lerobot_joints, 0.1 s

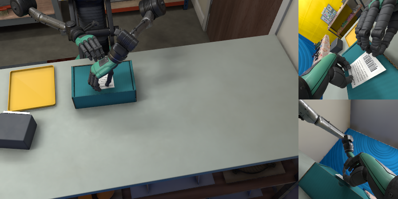R joints 0 21 -39 119 96 18 -87, 460 33 915, 81 39 -44, 39 20 90, 16, tips 15 31 124, 21 62 125, 4 62 125, -12 63 122, -27 64 109. L joints 55 13 -33 76 62 -82 -57, 577 26 895, 18 -3 -98, -5 100 -4, 20, tips 13 -31 123, 21 -65 125, 4 -66 125, -13 -62 122, -27 -64 109. Torso joints 240. Base. Camera 1354 64 1885, -56 11 -82, 18 98 1
{"right_j1.pos": 0.0, "right_j2.pos": 21.3, "right_j3.pos": -38.6, "right_j4.pos": 119.0, "right_j5.pos": 95.7, "right_j6.pos": 18.0, "right_j7.pos": -86.8, "right_grip.pos": 16, "right_thumb_x.pos": 15.3, "right_thumb_y.pos": 31.2, "right_thumb_z.pos": 124.1, "right_index_x.pos": 20.9, "right_index_y.pos": 61.8, "right_index_z.pos": 125.1, "right_middle_x.pos": 4.3, "right_middle_y.pos": 62.0, "right_middle_z.pos": 124.8, "right_ring_x.pos": -12.4, "right_ring_y.pos": 63.1, "right_ring_z.pos": 121.7, "right_little_x.pos": -27.2, "right_little_y.pos": 64.4, "right_little_z.pos": 108.9, "left_j1.pos": 55.5, "left_j2.pos": 12.6, "left_j3.pos": -33.3, "left_j4.pos": 75.9, "left_j5.pos": 61.6, "left_j6.pos": -81.7, "left_j7.pos": -56.8, "left_grip.pos": 21, "left_thumb_x.pos": 12.9, "left_thumb_y.pos": -30.9, "left_thumb_z.pos": 123.1, "left_index_x.pos": 20.6, "left_index_y.pos": -65.2, "left_index_z.pos": 124.5, "left_middle_x.pos": 4.0, "left_middle_y.pos": -66.4, "left_middle_z.pos": 124.9, "left_ring_x.pos": -12.6, "left_ring_y.pos": -61.8, "left_ring_z.pos": 121.7, "left_little_x.pos": -27.1, "left_little_y.pos": -64.0, "left_little_z.pos": 109.1, "t1.pos": 239.8, "forward.pos": 0.0, "left.pos": 0.0, "turn_left.pos": 0.0}

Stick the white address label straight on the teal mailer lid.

{"right_j1.pos": -2.1, "right_j2.pos": 22.8, "right_j3.pos": -39.1, "right_j4.pos": 121.3, "right_j5.pos": 95.1, "right_j6.pos": 18.0, "right_j7.pos": -86.3, "right_grip.pos": 16, "right_thumb_x.pos": 15.6, "right_thumb_y.pos": 31.6, "right_thumb_z.pos": 124.0, "right_index_x.pos": 20.9, "right_index_y.pos": 61.4, "right_index_z.pos": 125.1, "right_middle_x.pos": 4.4, "right_middle_y.pos": 62.0, "right_middle_z.pos": 124.8, "right_ring_x.pos": -12.4, "right_ring_y.pos": 63.6, "right_ring_z.pos": 121.5, "right_little_x.pos": -27.2, "right_little_y.pos": 64.5, "right_little_z.pos": 108.8, "left_j1.pos": 55.1, "left_j2.pos": 12.5, "left_j3.pos": -33.4, "left_j4.pos": 75.1, "left_j5.pos": 61.6, "left_j6.pos": -81.4, "left_j7.pos": -57.3, "left_grip.pos": 26, "left_thumb_x.pos": 14.9, "left_thumb_y.pos": -25.9, "left_thumb_z.pos": 124.1, "left_index_x.pos": 20.8, "left_index_y.pos": -66.0, "left_index_z.pos": 124.8, "left_middle_x.pos": 4.0, "left_middle_y.pos": -66.5, "left_middle_z.pos": 124.9, "left_ring_x.pos": -12.6, "left_ring_y.pos": -61.8, "left_ring_z.pos": 121.7, "left_little_x.pos": -27.2, "left_little_y.pos": -63.9, "left_little_z.pos": 109.1, "t1.pos": 239.4, "forward.pos": 0.1, "left.pos": 0.1, "turn_left.pos": 0.0}
